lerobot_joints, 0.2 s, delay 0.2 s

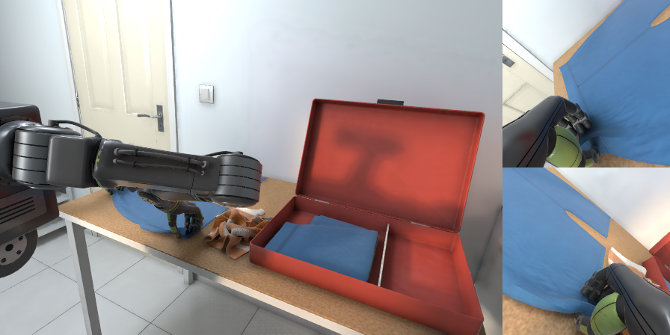R joints 74 69 -108 136 18 -71 96, 382 -254 15, 6 0 -100, 98 -16 6, 28, tips 15 28 123, 21 71 125, 4 70 125, -13 71 122, -28 73 109. L joints 82 42 -105 100 40 -51 71, 549 150 16, 5 -1 -100, -98 17 -5, 30, tips 15 -25 124, 21 -71 125, 4 -70 125, -12 -71 122, -28 -72 109. Torso joints 386. Base. Camera -304 -689 501, 90 29 -33, 32 -95 4
{"right_j1.pos": 73.8, "right_j2.pos": 69.3, "right_j3.pos": -107.7, "right_j4.pos": 136.0, "right_j5.pos": 18.4, "right_j6.pos": -70.7, "right_j7.pos": 96.1, "right_grip.pos": 29, "right_thumb_x.pos": 15.2, "right_thumb_y.pos": 27.6, "right_thumb_z.pos": 123.4, "right_index_x.pos": 20.7, "right_index_y.pos": 70.7, "right_index_z.pos": 125.5, "right_middle_x.pos": 4.0, "right_middle_y.pos": 69.8, "right_middle_z.pos": 125.3, "right_ring_x.pos": -12.5, "right_ring_y.pos": 70.8, "right_ring_z.pos": 121.6, "right_little_x.pos": -27.6, "right_little_y.pos": 72.7, "right_little_z.pos": 109.4, "left_j1.pos": 82.0, "left_j2.pos": 41.7, "left_j3.pos": -105.2, "left_j4.pos": 100.1, "left_j5.pos": 39.7, "left_j6.pos": -50.7, "left_j7.pos": 71.5, "left_grip.pos": 32, "left_thumb_x.pos": 15.2, "left_thumb_y.pos": -24.9, "left_thumb_z.pos": 124.2, "left_index_x.pos": 20.8, "left_index_y.pos": -70.6, "left_index_z.pos": 125.2, "left_middle_x.pos": 4.2, "left_middle_y.pos": -69.8, "left_middle_z.pos": 125.4, "left_ring_x.pos": -12.5, "left_ring_y.pos": -70.5, "left_ring_z.pos": 121.6, "left_little_x.pos": -27.8, "left_little_y.pos": -72.4, "left_little_z.pos": 109.2, "t1.pos": 386.5, "forward.pos": 0.0, "left.pos": 0.0, "turn_left.pos": 0.0}

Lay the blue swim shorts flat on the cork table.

{"right_j1.pos": 73.6, "right_j2.pos": 69.1, "right_j3.pos": -107.8, "right_j4.pos": 135.4, "right_j5.pos": 18.5, "right_j6.pos": -70.3, "right_j7.pos": 96.0, "right_grip.pos": 8, "right_thumb_x.pos": 16.3, "right_thumb_y.pos": 40.1, "right_thumb_z.pos": 121.4, "right_index_x.pos": 20.7, "right_index_y.pos": 62.5, "right_index_z.pos": 124.0, "right_middle_x.pos": 4.0, "right_middle_y.pos": 66.2, "right_middle_z.pos": 124.4, "right_ring_x.pos": -12.4, "right_ring_y.pos": 65.2, "right_ring_z.pos": 121.6, "right_little_x.pos": -27.5, "right_little_y.pos": 67.1, "right_little_z.pos": 109.4, "left_j1.pos": 81.7, "left_j2.pos": 41.4, "left_j3.pos": -105.2, "left_j4.pos": 99.4, "left_j5.pos": 39.7, "left_j6.pos": -50.4, "left_j7.pos": 71.4, "left_grip.pos": 7, "left_thumb_x.pos": 16.0, "left_thumb_y.pos": -41.9, "left_thumb_z.pos": 119.6, "left_index_x.pos": 20.8, "left_index_y.pos": -61.1, "left_index_z.pos": 123.0, "left_middle_x.pos": 4.2, "left_middle_y.pos": -66.8, "left_middle_z.pos": 124.4, "left_ring_x.pos": -12.4, "left_ring_y.pos": -64.9, "left_ring_z.pos": 121.6, "left_little_x.pos": -27.7, "left_little_y.pos": -67.4, "left_little_z.pos": 108.9, "t1.pos": 386.2, "forward.pos": 0.0, "left.pos": 0.1, "turn_left.pos": 0.0}
